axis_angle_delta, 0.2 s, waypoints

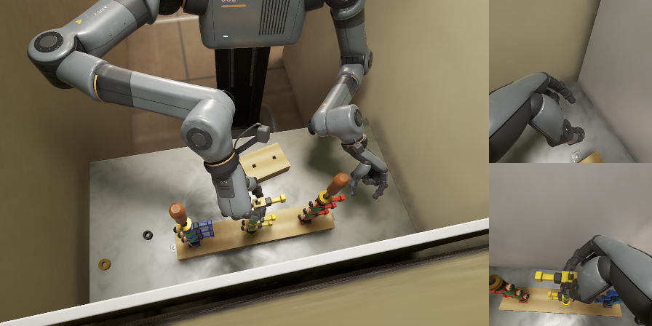R 595 -42 332, -9 50 -86, 97 -17 -20, 6, tips 16 30 123, 25 59 125, 6 45 64, -14 42 57. L 543 279 167, 66 -16 -73, -9 -99 14, 29, tips 17 -15 123, 26 -78 125, 6 -43 75, -13 -40 66. Camera 770 -117 949, -40 8 -91, 10 99 4

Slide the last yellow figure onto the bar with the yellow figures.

right position: 0.0 0.0 -3.8; rotation: -0.98 0.12 0.18 2.7; gripper: 0.0; thumb: 0.3 1.4 -0.4; index: -0.1 -1.5 -0.5; middle: 0.0 0.0 0.0; ring: 0.0 -0.1 0.0
left position: 0.0 0.0 0.0; rotation: -0.31 0.65 -0.69 0.1; thumb: 0.0 0.0 0.0; index: 0.0 0.0 0.0; middle: 0.0 0.0 0.0; ring: 0.0 0.0 0.0
